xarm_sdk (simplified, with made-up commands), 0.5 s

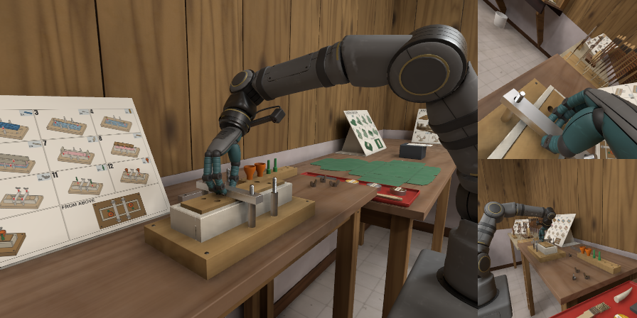R 445 247 92, -13 0 -99, 1 100 0, 17, tips 12 24 104, 19 54 105, 5 54 105. Base. Camera 90 598 238, 66 -72 -18, -74 -67 -1
arm.set_servo_cartesian([444.8, 246.8, 92.3, 179.9, -7.3, 179.5])
arm.set_gripper_position(183)
arm.move_thumb(11.8, 23.9, 104.5)
arm.move_index(19.5, 53.8, 105.3)
arm.move_middle(5.2, 53.9, 105.4)
base.move(0.0, 0.0, 0.0)

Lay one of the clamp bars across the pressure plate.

arm.set_servo_cartesian([452.0, 238.4, 156.9, 181.6, -5.6, 162.8])
arm.set_gripper_position(342)
arm.move_thumb(12.6, 16.4, 104.4)
arm.move_index(19.5, 61.0, 105.1)
arm.move_middle(5.2, 62.0, 105.4)
base.move(-0.2, 0.0, 0.0)
